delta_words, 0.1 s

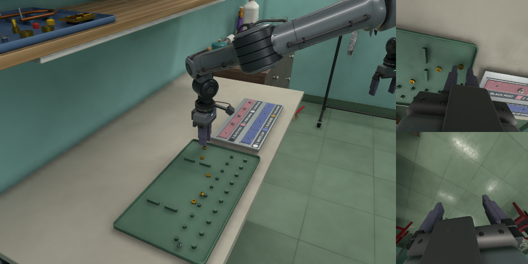R 840 551 1253, 0 100 0, 97 0 23, 94. L 20 585 902, 0 100 0, 44 0 90, 23. Base. Camera 627, 0 52 85, 100 1 0

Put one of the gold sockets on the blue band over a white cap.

R right 0 L down 3 tipaway 0 B500500500
